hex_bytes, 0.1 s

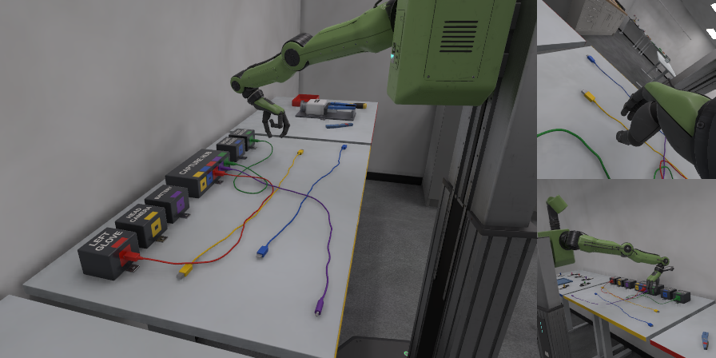R 25 414 1318, 7 99 -13, 97 -10 -23, 30, tips 15 24 125, 24 69 125, 6 69 125, -10 41 66. Base. Camera 517, 0 41 91, 100 1 0

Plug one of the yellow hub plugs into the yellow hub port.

7FB7FD802800800800B13800800800800800800800800800800800800805800777
